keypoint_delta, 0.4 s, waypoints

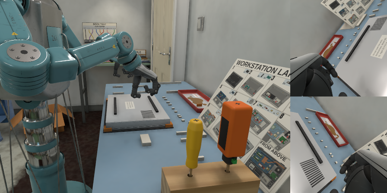R 3 224 694, 0 100 0, 87 0 48, 25, tips 16 19 107, 17 75 108, 6 43 74. L -113 224 1041, 1 100 0, -98 1 19, 24, tips 16 -20 106, 17 -74 108, 6 -43 74. Base. Camera 348, 0 30 95, 100 0 0

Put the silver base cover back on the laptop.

done
